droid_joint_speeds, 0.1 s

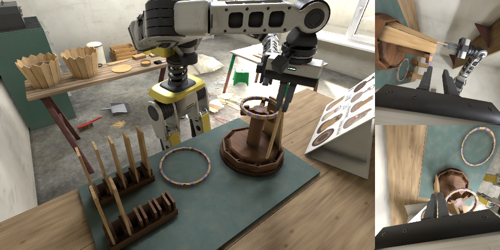R joints 112 27 -106 70 -70 92 117, 539 -173 274, 0 0 -100, -97 -23 0, 5. L joints 42 61 -67 127 9 5 -39, 393 37 233, 40 -92 0, 0 0 100, 26. Torso joints 469. Base. Camera 702 -682 568, -57 57 -59, 72 70 -1

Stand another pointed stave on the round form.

[-0.09, -0.48, 0.05, -0.29, 0.04, -0.10, 0.55, 1.00, 0.04, 0.00, -0.02, 0.01, 0.01, -0.02, 0.02, 0.77, -0.007, 0.000, 0.000, 0.00]
